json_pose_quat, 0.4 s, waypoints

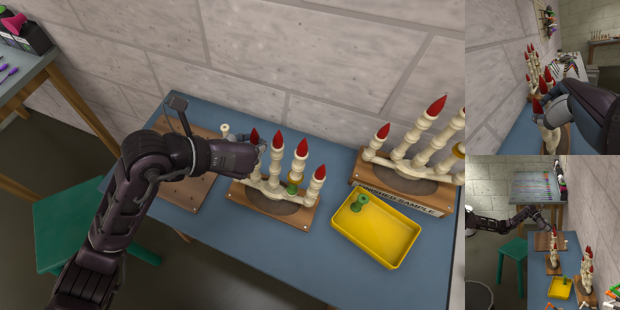R 555 -481 238, 68 -40 -62, -50 -86 0, 6, tips 13 26 104, 14 51 105, 6 38 53, -8 36 47, -18 35 43. Base. Camera 270 -460 672, 51 4 -86, -6 -100 -8
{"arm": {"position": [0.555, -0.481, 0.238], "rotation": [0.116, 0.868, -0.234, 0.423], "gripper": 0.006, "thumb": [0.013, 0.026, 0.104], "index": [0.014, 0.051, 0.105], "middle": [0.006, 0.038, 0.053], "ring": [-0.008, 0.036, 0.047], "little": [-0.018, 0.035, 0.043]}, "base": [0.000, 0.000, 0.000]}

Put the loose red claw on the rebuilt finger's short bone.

{"arm": {"position": [0.555, -0.481, 0.234], "rotation": [0.114, 0.868, -0.230, 0.424], "gripper": 0.000, "thumb": [0.015, 0.038, 0.100], "index": [0.015, 0.040, 0.101], "middle": [0.006, 0.037, 0.053], "little": [-0.018, 0.034, 0.044]}}
